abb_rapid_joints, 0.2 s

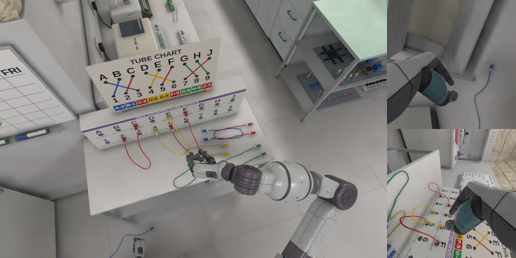R joints 163 52 -74 119 86 -55 -29, 733 -59 1105, 87 4 -50, -2 100 5, 8, tips 21 38 153, 23 78 155, 9 55 92. L joints 39 75 -53 123 154 54 -116, 512 429 268, 23 46 -86, -93 36 -5, 8, tips 21 -38 153, 24 -78 155, 9 -55 93. Torso joints 97. Base. Camera 427 47 2002, 42 -13 -90, -29 -96 0
T_ROB_R: MoveAbsJ [163.0,52.2,-74.5,119.5,85.8,-54.6,-29.5], vmax, fine, tool0;
T_ROB_R: g_MoveTo 7.7;
T_ROB_R: Set_thumb [21.0,38.4,153.1];
T_ROB_R: Set_index [23.4,78.1,154.8];
T_ROB_R: Set_middle [9.0,54.9,92.3];
T_ROB_L: MoveAbsJ [38.6,75.1,-52.7,122.7,154.4,53.6,-115.8], vmax, fine, tool0;
T_ROB_L: g_MoveTo 8.0;
T_ROB_L: Set_thumb [21.4,-37.9,153.0];
T_ROB_L: Set_index [23.7,-78.2,155.0];
T_ROB_L: Set_middle [8.6,-54.6,93.1];
Set_torso [96.5];
Set_base [0.0,0.0,0.0];

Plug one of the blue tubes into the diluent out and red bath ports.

T_ROB_R: MoveAbsJ [165.5,51.3,-73.2,117.8,88.0,-56.5,-30.2], vmax, fine, tool0;
T_ROB_R: Set_thumb [21.0,38.5,153.1];
T_ROB_R: Set_index [23.3,78.3,154.8];
T_ROB_R: Set_middle [9.0,54.9,92.4];
T_ROB_L: MoveAbsJ [38.1,75.6,-51.9,123.5,153.7,54.0,-115.2], vmax, fine, tool0;
T_ROB_L: g_MoveTo 7.8;
T_ROB_L: Set_thumb [21.4,-37.7,153.0];
T_ROB_L: Set_index [23.7,-78.3,154.9];
T_ROB_L: Set_middle [8.6,-54.5,93.2];
Set_torso [72.3];
Set_base [-0.2,0.0,0.0];
